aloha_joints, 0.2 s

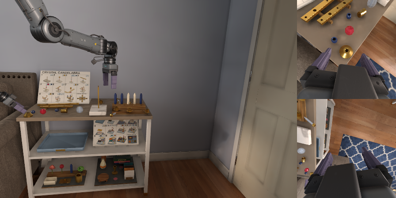R joints 25 -10 -21 60 -2 -86 26, 533 -34 1019, 0 0 -100, 0 -100 0, 94. L joints -27 10 33 42 -34 22 -13, 123 458 796, 71 4 -71, 7 -100 0, 94. Torso joints 730. Base. Camera 51 -1058 1225, 58 78 -24, 81 -59 5
[-0.470, 0.179, 0.574, 0.740, -0.601, 0.381, -0.232, 1.00, 0.430, -0.173, -0.365, 1.041, -0.043, -1.503, 0.446, 1.00, 0.730, 0.000, 0.000, 0.000]

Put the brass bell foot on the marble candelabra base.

[-0.496, 0.161, 0.594, 0.801, -0.608, 0.350, -0.225, 1.00, 0.428, -0.172, -0.365, 1.050, -0.044, -1.510, 0.446, 1.00, 0.724, 0.000, 0.000, 0.000]
